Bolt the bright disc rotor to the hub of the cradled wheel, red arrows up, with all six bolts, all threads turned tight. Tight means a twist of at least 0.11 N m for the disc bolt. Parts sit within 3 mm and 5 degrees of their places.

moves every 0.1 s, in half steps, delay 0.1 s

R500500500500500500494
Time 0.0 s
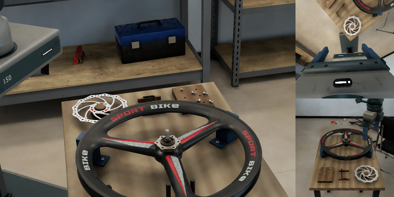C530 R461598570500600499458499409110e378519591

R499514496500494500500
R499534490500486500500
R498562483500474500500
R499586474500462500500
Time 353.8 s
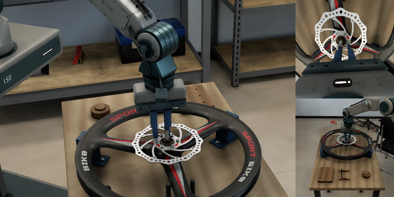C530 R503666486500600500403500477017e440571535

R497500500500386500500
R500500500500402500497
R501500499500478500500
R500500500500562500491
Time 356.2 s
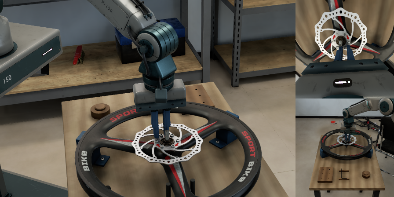C530 R503666486501600500403500477012e440571535

R500500500500386500500
R500500500500402500497
R500498500500478500500
R501498501500562500492
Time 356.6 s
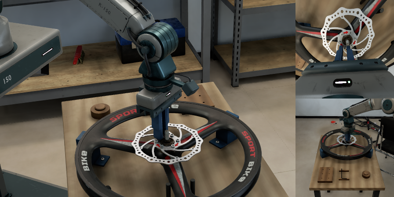C530 R503666486500600500448500415008e436572530

R501498501500606500500e513496515
R500498500500614500500
R500498500500614500500
R500498500500598500497
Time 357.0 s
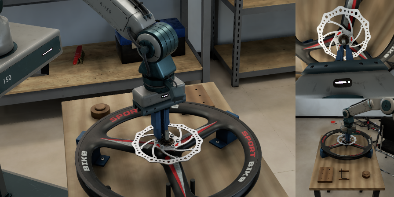C530 R503666486500600500409500459007e439571533

R499498499500522500500
R499498499500438500505
R499498499500396500500
R500502500500388500500
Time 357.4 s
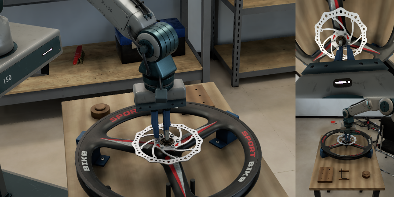C530 R503666486500600500403500477012e440571534

R501502501500386500500
R500500500500400500497
R499498499500478500500
R500500500500562500492
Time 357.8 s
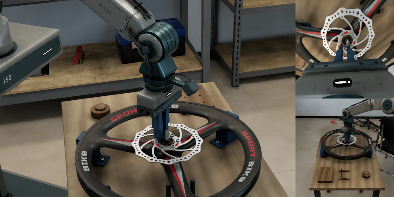C530 R503666486500600500448500415008e436572530

R501500501500604500500
R500500500500614500500
R500500500500614500500
R500500500499598501497
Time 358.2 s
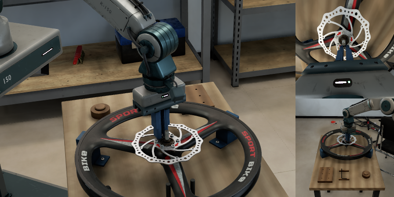C530 R503666486500600500409500459007e439571533

R500500500500522500500e500500500
R500500500500438500505
R499500501500396500500
R500500500500386500500
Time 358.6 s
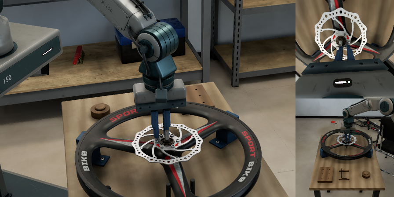C530 R503666486500600500403500477012e440571534

R500500500500386500500
R499500499500394500500
R500500500500432500500
hold
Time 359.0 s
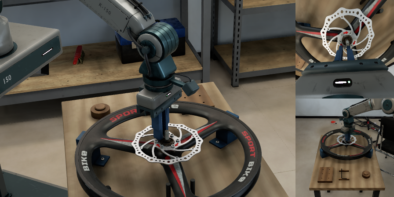C530 R503666486500600500449500414012e436572530

hold
hold
R499500501500546500497
R500500500500592500488
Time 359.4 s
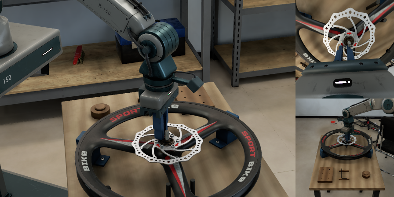C530 R503666486500600500460500409012e436572529

R501498501500612500500
R500498500500612500500
R500498500500612500500
R500498500500598500497
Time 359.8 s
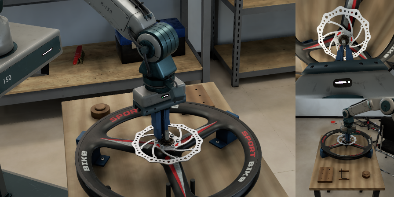C530 R503666486500600500409500459007e439571534

R500498500500522500500e499500499
R500498500500438500506
R500498500500396500500
R497500500500388500500
